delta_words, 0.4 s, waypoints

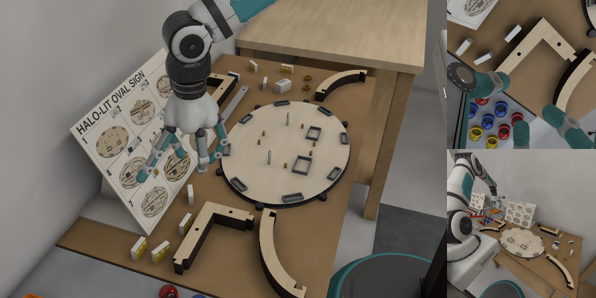R -61 550 703, 1 100 1, 84 0 -54, 46, tips 0 -32 146, 113 -37 129, 18 25 146, -18 25 147, -113 -37 129. Base. Camera 786, 0 60 80, 100 1 0

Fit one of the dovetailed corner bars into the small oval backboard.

R left 11 down 160 near 15 ccw 11 open 2t500499500i500500500m501501501r499501500l500500500 B500500500
